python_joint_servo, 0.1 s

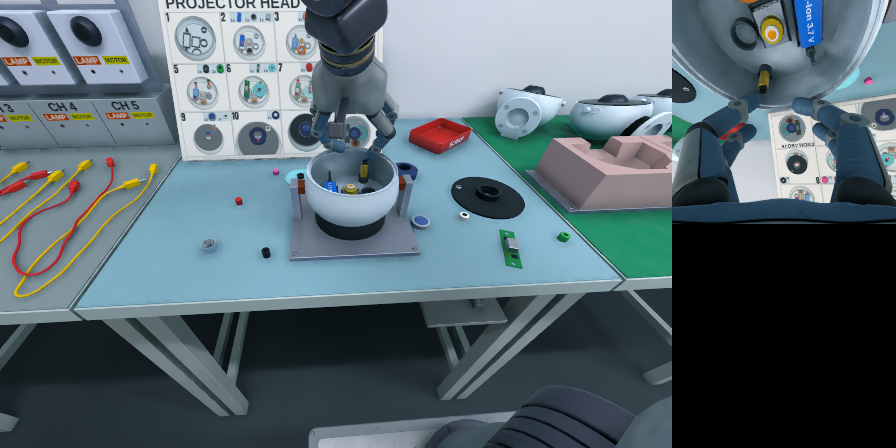R joints -28 -7 120 -27 48 -33, 730 129 874, 47 -13 -87, 25 97 -1, 33, tips 24 -32 144, 18 17 140, -18 43 147, -18 -43 146. Torso joints 95. Base. Head -4 43. Camera 315 185 1072, 73 -5 -68, -7 -100 0
arm.servo_j([-0.480, -0.125, 2.093, -0.463, 0.843, -0.584])
arm.gripper.move(0.033)
arm.move_thumb(0.024, -0.032, 0.144)
arm.move_index(0.018, 0.017, 0.140)
arm.move_middle(-0.018, 0.043, 0.147)
arm.move_ring(-0.018, -0.043, 0.146)
torso.move(0.095)
base.move(0.000, 0.000, 0.000)
head.move(-0.068, 0.752)

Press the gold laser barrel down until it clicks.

arm.servo_j([-0.350, 0.018, 1.960, -0.178, 0.866, -1.093])
arm.gripper.move(0.110)
arm.move_thumb(0.017, -0.061, 0.144)
arm.move_index(0.018, 0.069, 0.142)
arm.move_middle(-0.018, 0.045, 0.146)
arm.move_ring(-0.018, -0.045, 0.146)
head.move(-0.070, 0.752)
